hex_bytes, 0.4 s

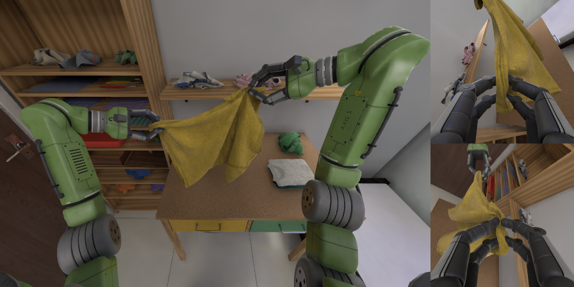R 115 169 439, -75 42 51, 2 -75 66, 0, tips 19 -11 145, 18 5 143, -18 8 144, -18 -8 144. L -193 297 441, 77 41 48, 1 75 -66, 0, tips 19 10 145, 18 -4 142, -18 -8 144, -18 7 144. Base. Head 0 40. Camera 1545, 0 65 76, 100 0 0

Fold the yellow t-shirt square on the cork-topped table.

7EC7A27DD77B784700FFF80080080080080080080080080080080080086877C70F89C7028E5FFF8087E77FC800800800800800800800800800800800800800800
